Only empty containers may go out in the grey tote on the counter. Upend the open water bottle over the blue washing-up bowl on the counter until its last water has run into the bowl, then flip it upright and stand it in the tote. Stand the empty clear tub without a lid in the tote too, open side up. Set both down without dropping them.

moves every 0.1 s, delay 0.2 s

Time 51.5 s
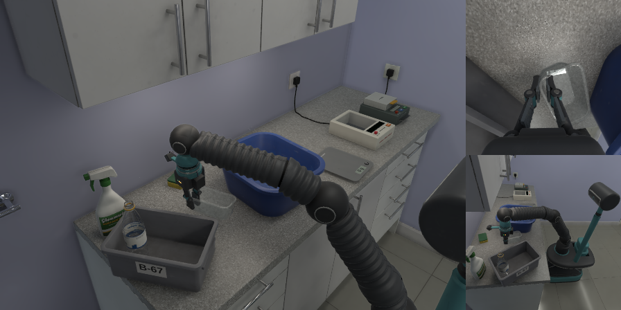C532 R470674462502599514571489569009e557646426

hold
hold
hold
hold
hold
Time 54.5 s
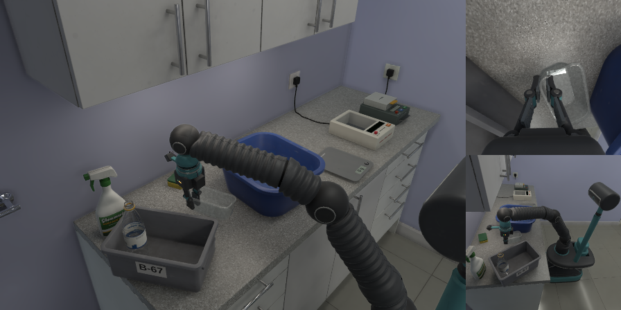C532 R470674462502599514571489569009e557646426

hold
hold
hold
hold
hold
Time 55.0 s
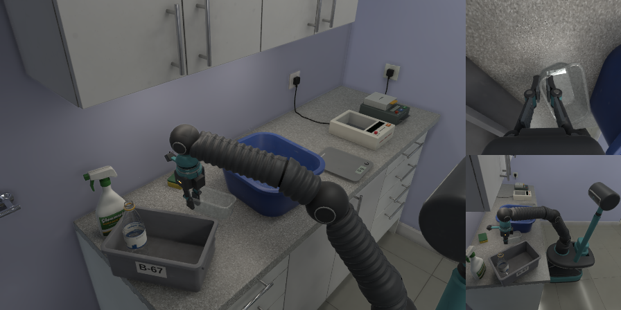C532 R470674462502599514571489569009e557646426

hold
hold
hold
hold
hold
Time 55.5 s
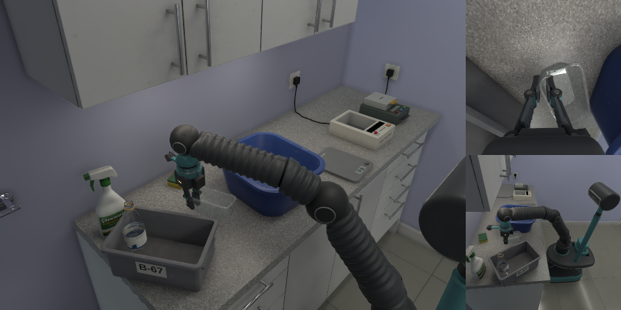C532 R470674462502599514571489569009e557646426

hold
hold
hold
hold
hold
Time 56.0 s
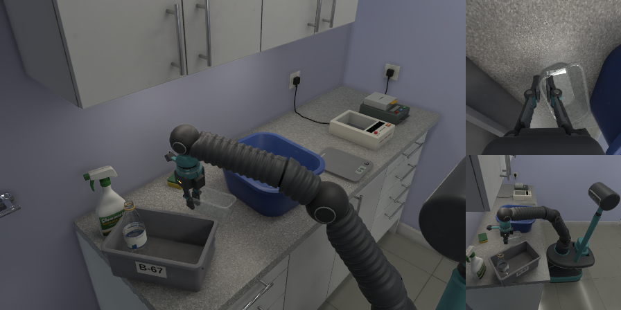C532 R470674462502599514571489569009e557646426

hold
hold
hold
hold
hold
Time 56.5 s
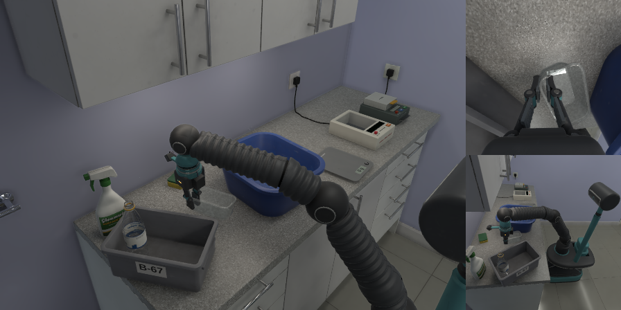C532 R470674462502599514571489569009e557646426

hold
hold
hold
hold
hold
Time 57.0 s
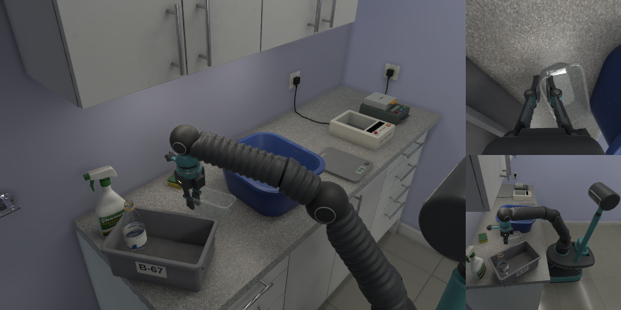C532 R470674462502599514571489569009e557646426

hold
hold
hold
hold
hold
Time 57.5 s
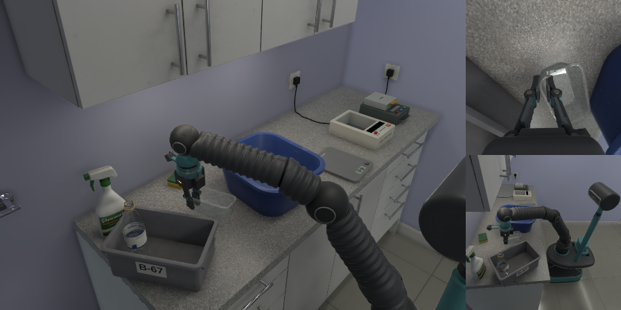C532 R470674462502599514571489569009e557646426

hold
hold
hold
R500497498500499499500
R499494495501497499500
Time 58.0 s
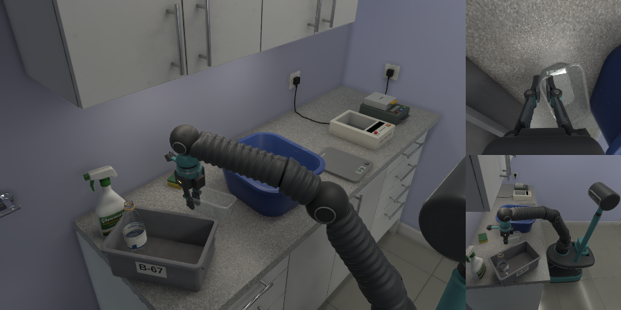C532 R470674462502599514571489569009e557646426

R498491492502495499500
R498489490503494499500
R498488489503494499500
R498488489503494499500
R497488490503494500500
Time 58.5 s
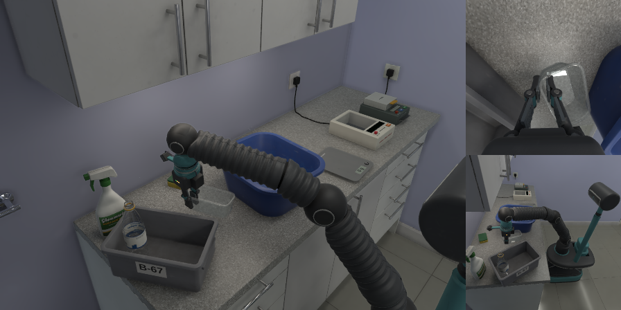C532 R470670458502598517566486574009e556646425

R497488489503494500500
R498488490503494499500
R498489490503494499500
R497489489503495500500
R498489489503495500500
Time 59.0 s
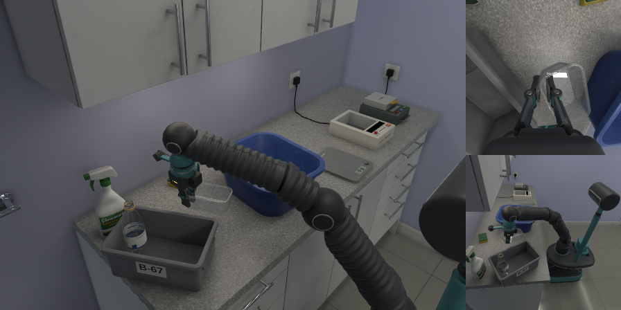C532 R468663452500597523556481580009e554647421

R497490490503495500500
R498490491503496500500
R498490491502496500500
R498490490502496500500
R497491490503496500500
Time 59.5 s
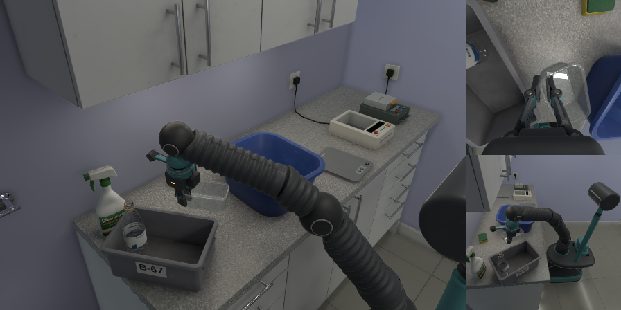C532 R467658447498596528550477583009e552648418

R498491490503496501500
R498491490502497501500
R498491489502497501500
R497493489502497501500
R497492489502498501500
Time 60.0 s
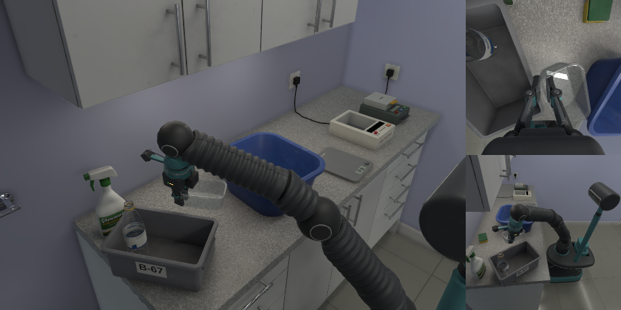C532 R465653441494595532544474586009e550649415

R496493489502498501500
R496494489502499502500
R497493488502500503500
R497494488501500503500
R496496488500500502500
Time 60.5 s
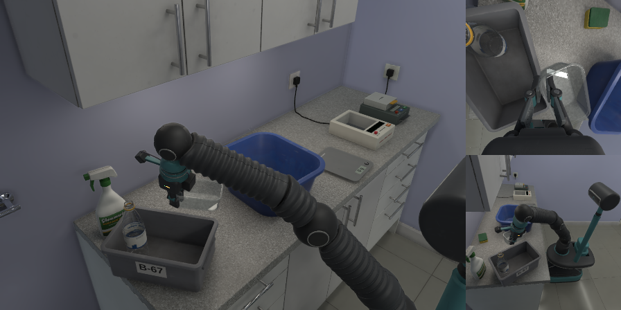C532 R463650436490593535543473586009e548651412

R496496488500501503500
R495497487500501503500
R496496488500501503500
R495498489500501502500
R496499489500501502500
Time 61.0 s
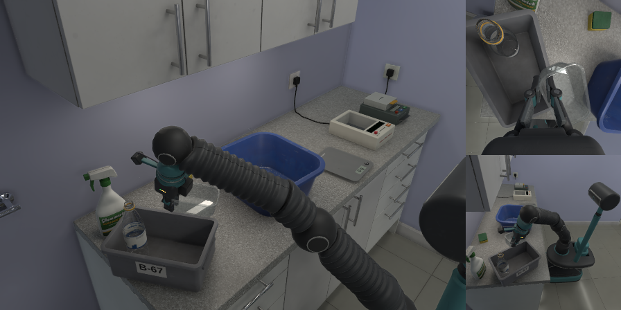C532 R460648428485592535546475585009e546652408

R496500489500501502500
R496500490500501502500
R495501490500501502500
R495501491500501502500
R494503491500501502500
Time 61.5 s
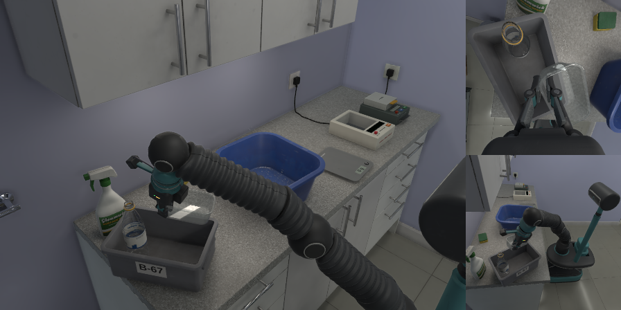C532 R458648423482592535548477584009e544654406

R494505492
R496505494
R497504496
R498502498499500500500
hold
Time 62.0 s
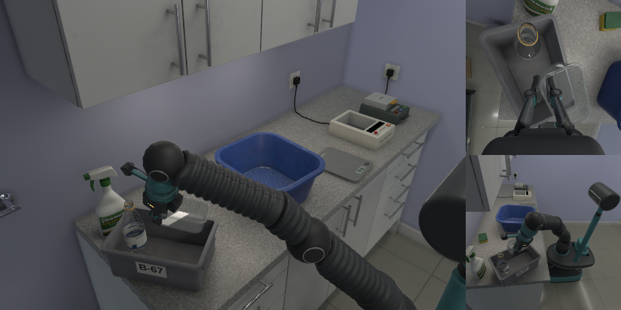C532 R455650419481592535550478584009e543655404

hold
R501500500
hold
hold
hold
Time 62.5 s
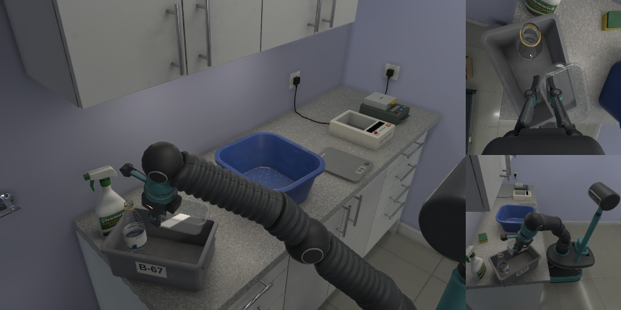C532 R454651419481592535550479584009e542655404

hold
hold
hold
hold
hold
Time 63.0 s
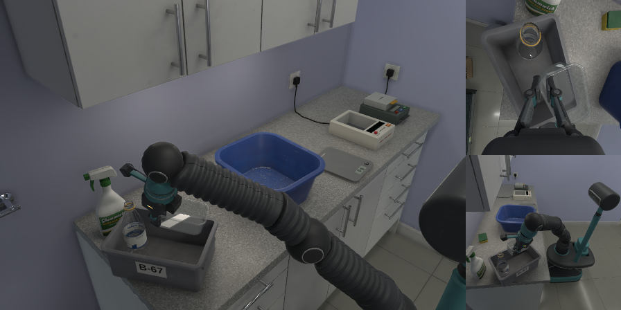C532 R454651419481592534550479584009e542655404

hold
hold
hold
hold
hold
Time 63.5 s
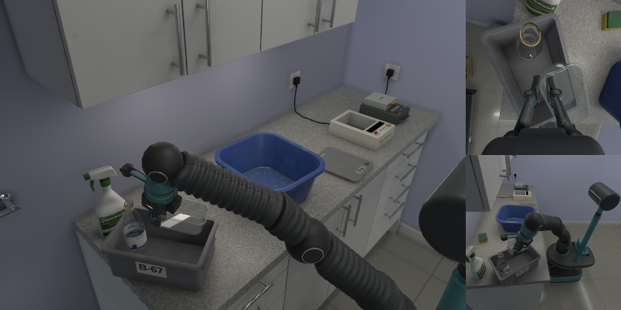C532 R454651419481592534550479584009e542655404

hold
hold
hold
hold
hold
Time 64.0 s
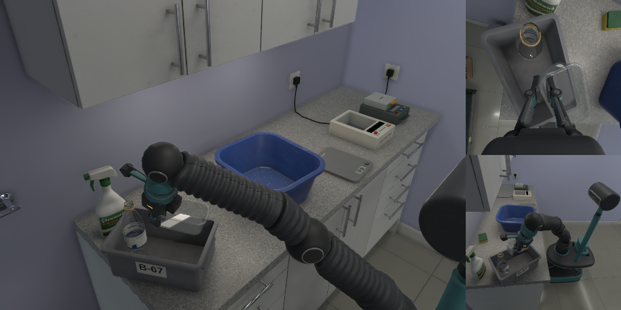C532 R454651419481592534550479584009e542655404

hold
hold
hold
hold
hold
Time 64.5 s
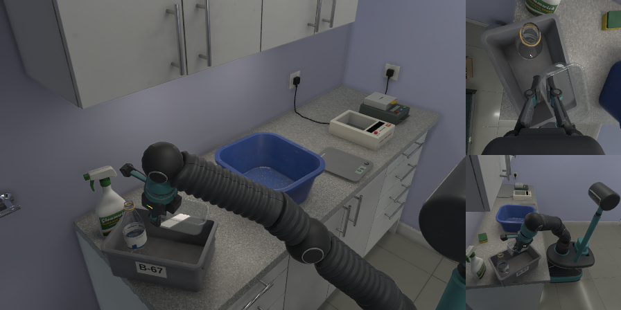C532 R454651419481592534550479584009e542655404

hold
hold
hold
hold
hold
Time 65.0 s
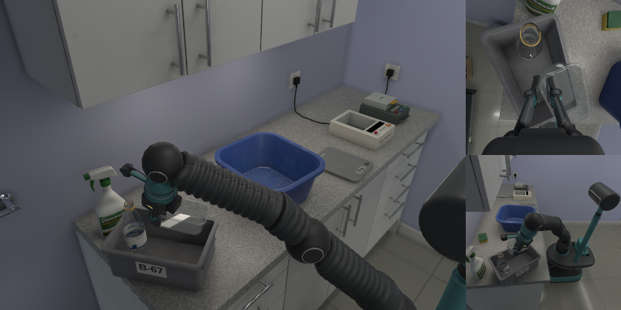C532 R454651419481592534550479584009e542655404

hold
hold
hold
hold
hold
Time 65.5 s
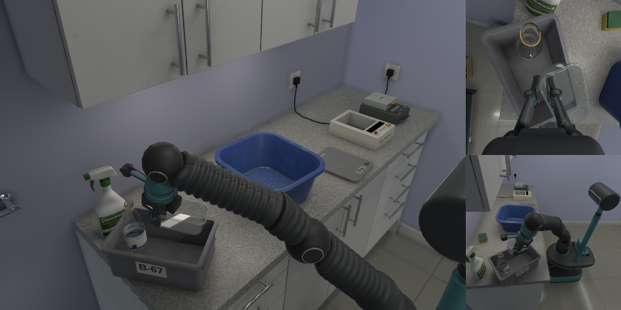C532 R454651419481592534550479584009e542655404

hold
hold
hold
hold
hold
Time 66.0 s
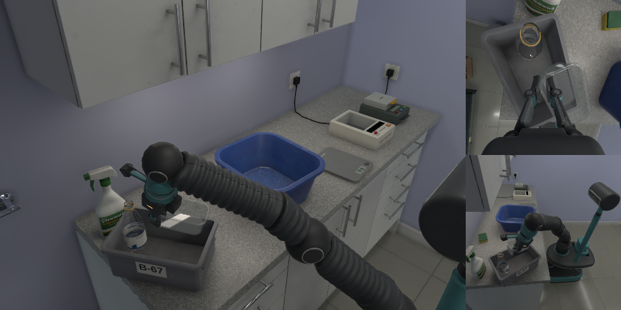C532 R454651419481592534550479584009e542655404

hold
hold
hold
hold
hold
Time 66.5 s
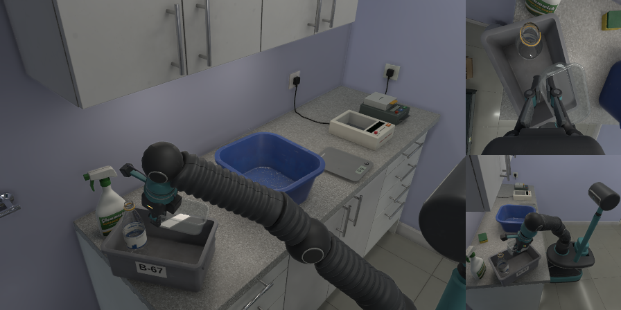C532 R454651419481592534550479584009e542655404

hold
R499504499500500499500
R496510497500500498500
R494519496499499496500
R493527496497499495500
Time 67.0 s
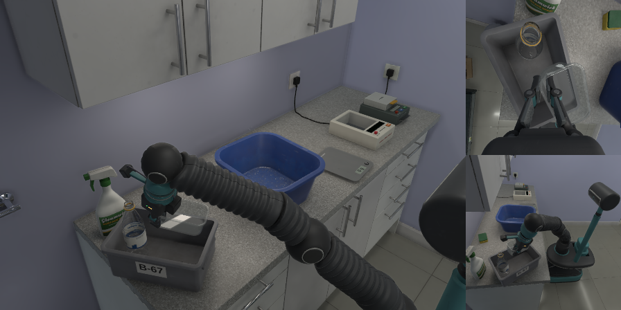C532 R454653418482592534549478584009e542656404

R496532498496500494500
R499534499496501493500
R501532499496501493500
R502528500496500493500
R502522501497499495500
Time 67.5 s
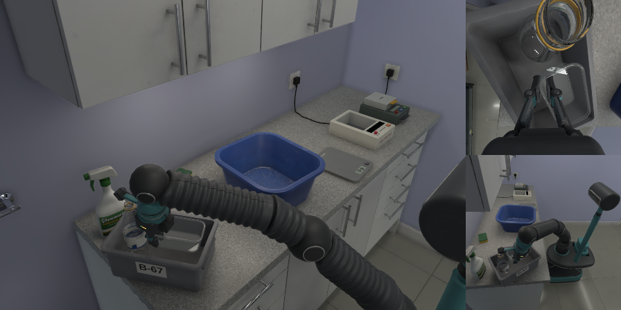C532 R451669417492596528547479585009e543654405

R501518501498499497500
R501514500
R501512500500500500500
R501508500
R500505500
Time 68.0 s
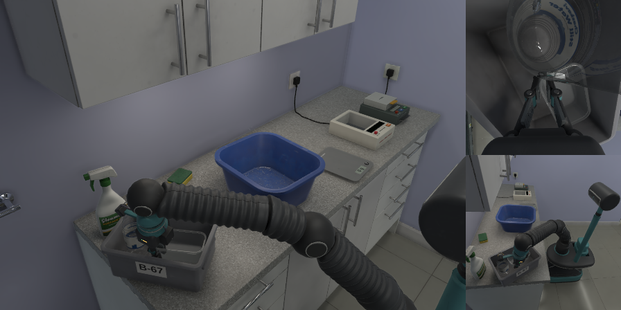C532 R452679417496597525545479587009e546652406

R500502500
hold
hold
hold
hold
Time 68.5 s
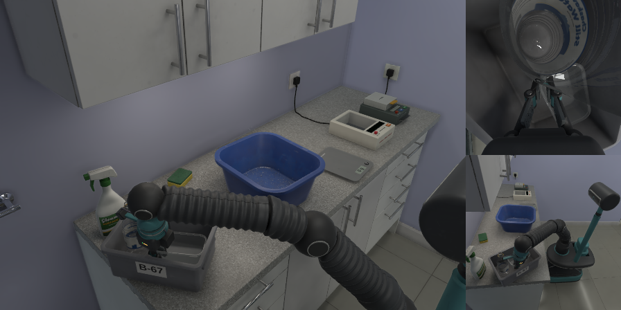C532 R452680417497597525545479587009e546652406

hold
hold
hold
hold
hold
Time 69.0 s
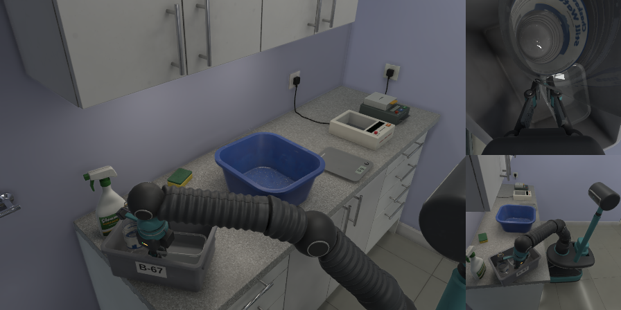C532 R452680417497597525545479587009e546652406

hold
hold
hold
hold
hold
